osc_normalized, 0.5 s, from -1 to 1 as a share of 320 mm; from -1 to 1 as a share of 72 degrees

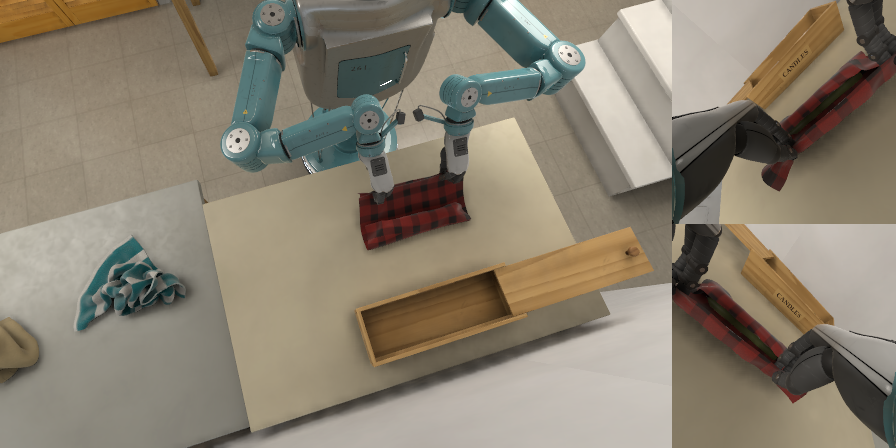R 505 -90 928, 0 0 -100, 100 0 0, 0, tips 16 42 123, 21 55 125, 5 55 125. L 507 90 924, 0 0 -100, -100 0 0, 0, tips 16 -41 126, 22 -53 126, 5 -51 125. Base. Camera 802 -281 1812, -26 7 -96, 27 96 0

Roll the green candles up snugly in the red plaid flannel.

[0.044, 0.002, 0.030, 0.002, 0.007, 0.000, 0.99, -0.002, 0.005, -0.001, -0.002, -0.004, -0.001, 0.000, -0.005, -0.002, 0.043, 0.001, 0.032, 0.000, 0.000, 0.000, 1.00, 0.001, -0.003, -0.001, 0.000, 0.000, 0.000, 0.000, 0.000, 0.000, 0.000, 0.000, 0.000]
